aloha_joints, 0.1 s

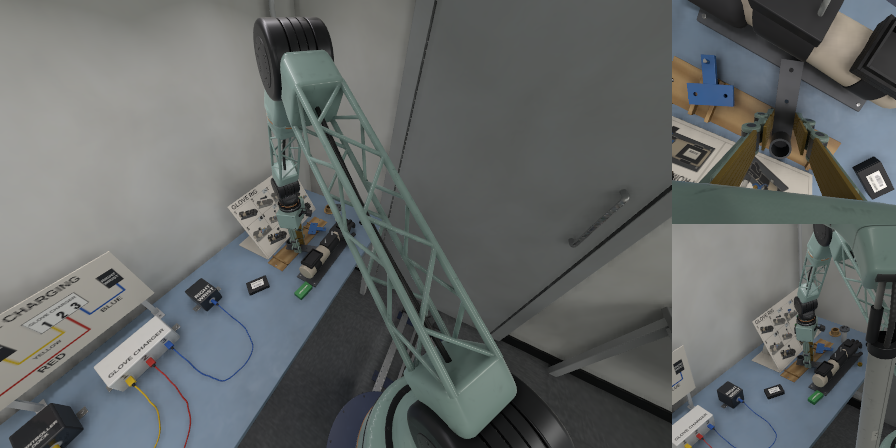R joints -14 55 101 -4 26 -46, 790 184 41, -2 -4 -100, -90 43 0, 39. Torso joints 224. Base. Head -14 44. Camera 58 190 857, 70 -18 -69, -25 -97 0
[-0.252, 0.957, 1.761, -0.077, 0.451, -0.807, 0.22, 0.224, 0.000, 0.000, 0.000, -0.252, 0.763]

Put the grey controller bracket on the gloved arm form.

[-0.261, 0.950, 1.734, -0.039, 0.484, -0.836, 0.17, 0.223, 0.000, 0.000, 0.000, -0.252, 0.764]
